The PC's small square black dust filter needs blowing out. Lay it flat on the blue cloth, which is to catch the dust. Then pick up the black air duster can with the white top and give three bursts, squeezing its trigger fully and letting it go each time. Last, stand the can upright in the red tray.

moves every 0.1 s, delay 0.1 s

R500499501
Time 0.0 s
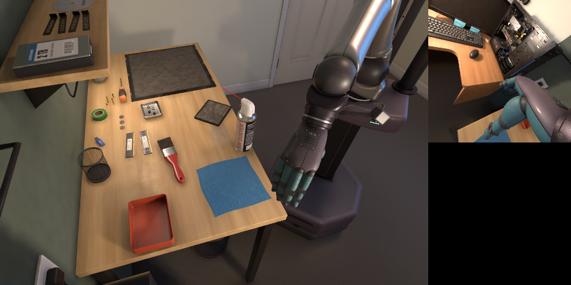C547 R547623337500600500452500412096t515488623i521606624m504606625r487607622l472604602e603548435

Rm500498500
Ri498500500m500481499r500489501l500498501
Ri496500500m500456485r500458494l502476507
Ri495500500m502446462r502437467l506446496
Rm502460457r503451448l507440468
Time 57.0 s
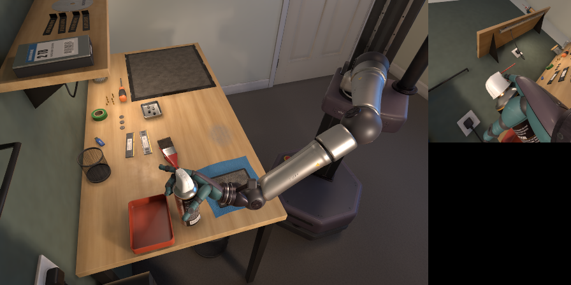C547 R472649344421492439445464576094t515488623i525632609m504563619r486563620l471565612e597621382

Rt500509502m500486491r502485492l505486496
Rt498502500m500487490r502486491l505486495
Rt497495498m501488490r502487490l506487494
Rt496494498r502487490l506487494
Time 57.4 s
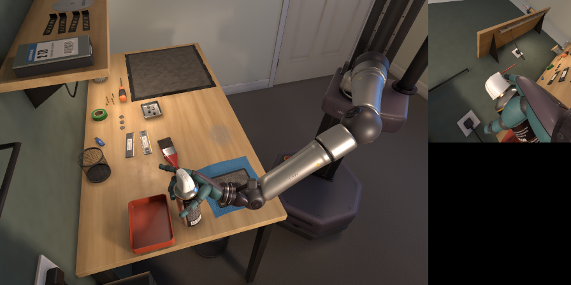C547 R472649344421492439445464576086t517491624i525632609m506552614r489547613l474552608e597621382

Rt495502500r501488490l506488493
Rt495506501r502488489l507488493
hold
hold
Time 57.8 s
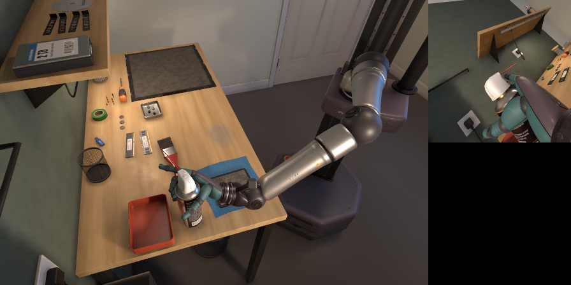C547 R472649344421492439445464575086t517490623i525632609m505550613r489543611l474546605e597621382

R503492499t497497500
R507482497t499501501
R517473491498500499500t501505502
R528469486497501499500t499506501i500501499
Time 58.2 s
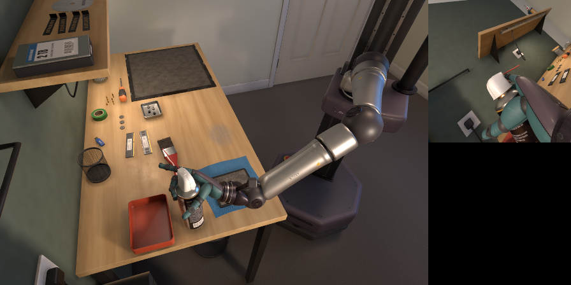C547 R473646343421492439445464575092t520484622i525632609m505549612r489542610l473544605e599617381

R542476478494501497500l510493495e530469492
R551484473492501494500t495506501e533468493
R556492469490501493500e534473494
R558497469489502492500e533478495
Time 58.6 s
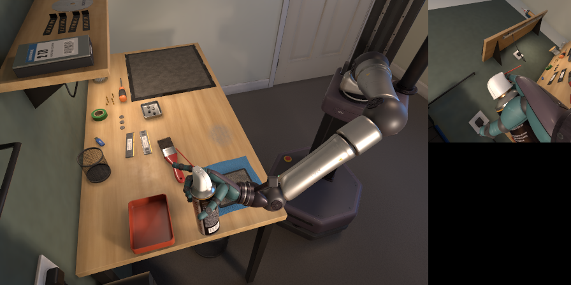C547 R488639335420491440444472578086t524489623i524631610m505549612r489542610l472544605e611606378

R558501468488502492500e530482497
R558502468488502492500
R558503469488501492500
R558503469489501492500
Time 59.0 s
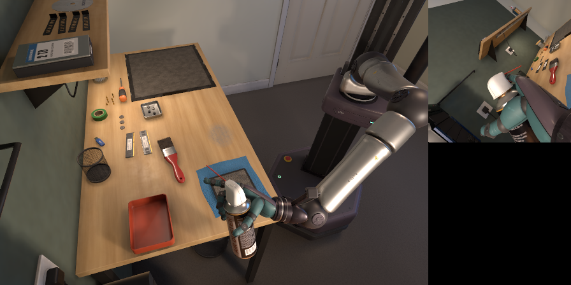C547 R508639324418490443444488582085t523490623i524631610m505549612r489542610l472543605e622600377

R558503469488501492500
R557503468488502492500
R557503468488502492500
R557503468489501492500
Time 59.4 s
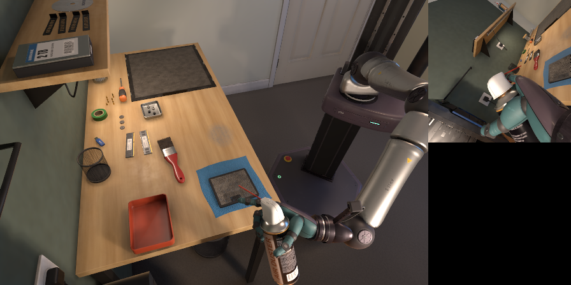C547 R529640313416490446446505584085t523490623i524631610m505549612r489542610l472543605e630599376

R556503470490501492500
R553503472491501493500
R543502477494501495500
R532501483
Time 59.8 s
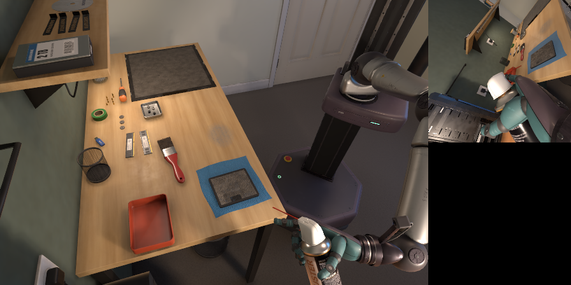C547 R549642302415491449448520583085t523490623i524631610m505549612r489542610l472543605e636602375

R518501491
hold
hold
hold
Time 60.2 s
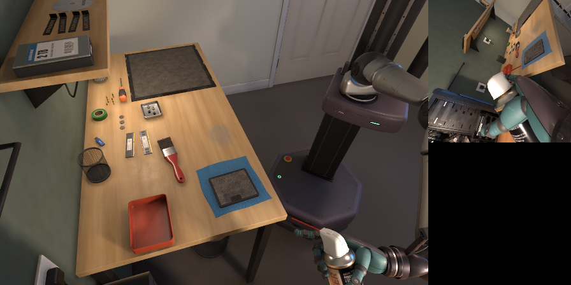C547 R555643298414491449449521583085t523490623i524632609m505549612r489542610l473543605e637604375

R499498501499500499500
hold
R500499501500500499500
R501500499503500500500
R502501498503500501500
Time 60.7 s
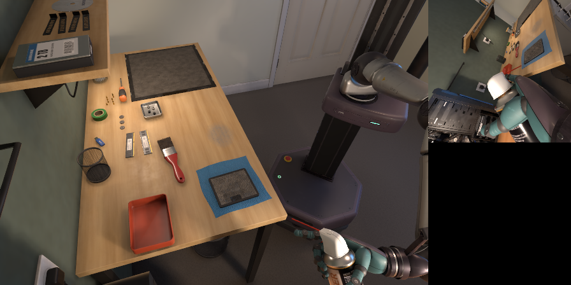C547 R555643298414491449449522583086t523490623i524632609m505549612r489542610l473543605e637604375

hold
hold
hold
hold
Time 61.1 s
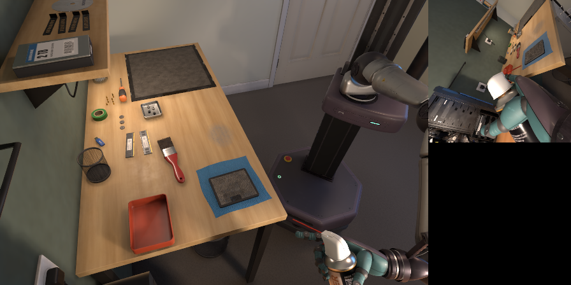C547 R556643297414492449448519584086t523490623i524632609m505549612r489542610l473543605e637606374

hold
R499498502
hold
hold
R499498502
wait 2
Rt493502502i498487509
Rt492506503i497486510
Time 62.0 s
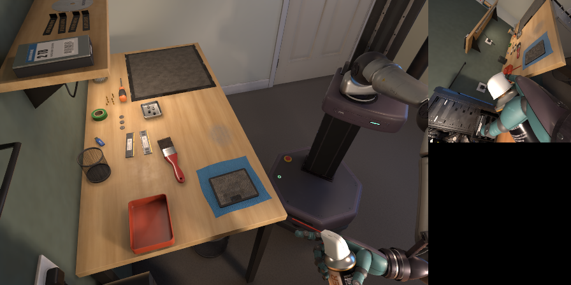C547 R555643297414491449448519584086t522488622i524629612m505549612r489542610l473543605e637606374

Rt491506502i498484510
Rt492508501i500483508
Rt492512502i503483507
Rt494518505i504482506
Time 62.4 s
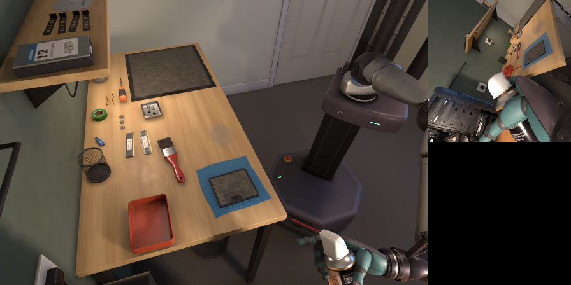C547 R555643297414491449448519584091t519474616i522611622m505551613r489543610l472544605e637606374

Rt496522508i504482505
Rt497523509i505481504l509493495
Ri506481503m500491492
Rt494520507i505481502
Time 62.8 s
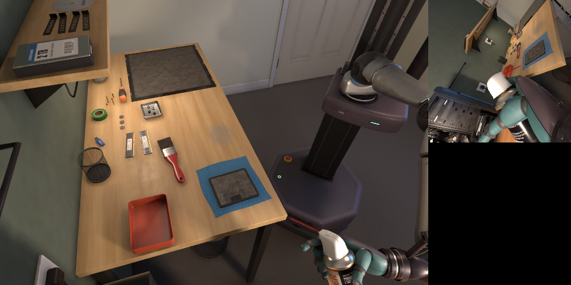C547 R555643297414491449448519584079t522479619i528594626m505551613r489543610l473546606e637606374

Rt492516504i502481501m500491492r502489489l508490494
Rt493508501i498484500m500492492l509490493
Rt492500499i498489500r502489489l509489493
hold
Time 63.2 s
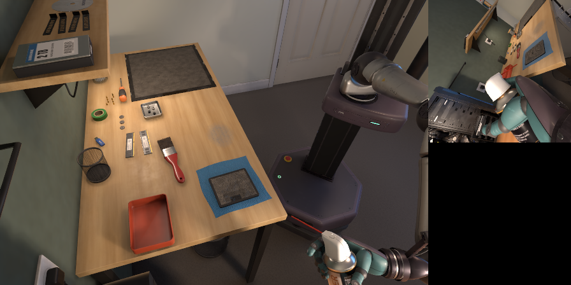C547 R555643297414491449448519584060t521490622i530581627m505549612r489542610l473545605e637606374

Ri494496499
Ri492486499
Rt492503500
Ri497489500
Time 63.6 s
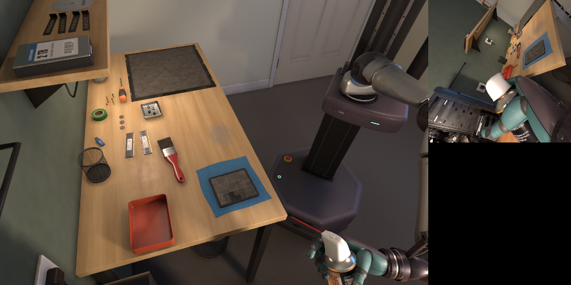C547 R555643297414491449448519584060t521488622i524578626m505549612r489542610l473545605e637606374

Ri498492500
Ri499492500l510490493
Rl509490493
hold
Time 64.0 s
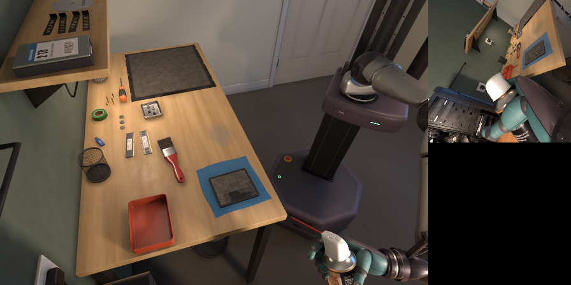C547 R555643297414492449448519584059t520489621i524579626m505548612r489542610l473545605e637606374

hold
hold
Ri501513500
Ri501514500
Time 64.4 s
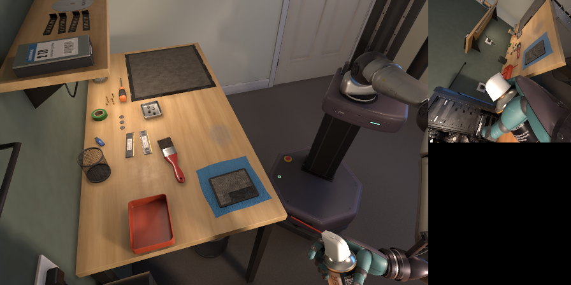C547 R555643297414492449448519584061t520489621i525582627m505549612r489542610l473545605e637606374

Ri502518498
Ri503518496
Ri503517494
Ri503517493
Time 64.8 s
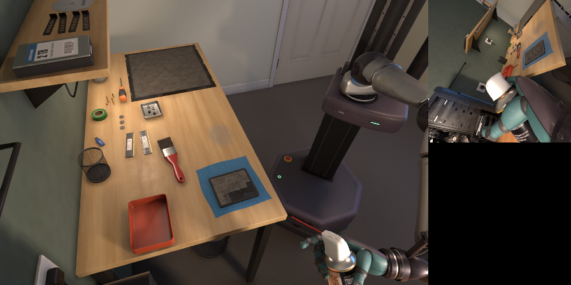C547 R555643297414491449448519584075t520489622i529611621m505549612r489542610l473545605e637606374

Ri502516491
Ri501516490
Ri501515489
hold
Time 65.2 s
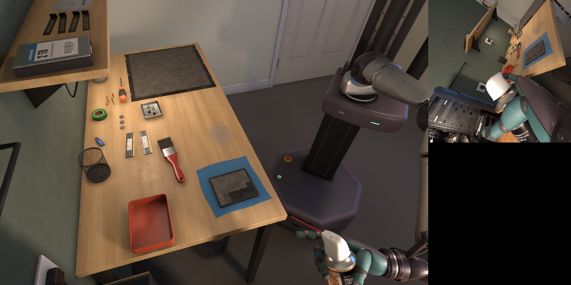C547 R555643297414491449448519584086t520489622i531631609m505549612r489542610l473545605e637606374

hold
R490496499
R481494496499500500500
R473492493498501500500
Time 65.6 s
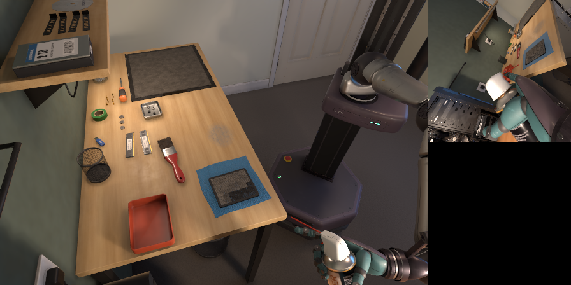C547 R553642297414491449449519584087t519490622i532636605m505549612r489542610l473545605e635607374

R475493493497501500500
R483495496
R492497499
R498498501
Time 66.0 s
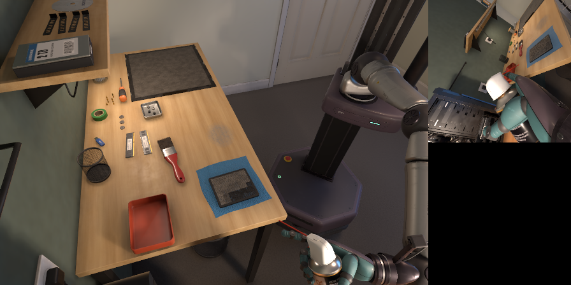C547 R546641294414490450449521584087t519490622i532636605m505549612r489542610l474545605e630611374

hold
hold
Ri492488510
Ri491490508
Ri493485510
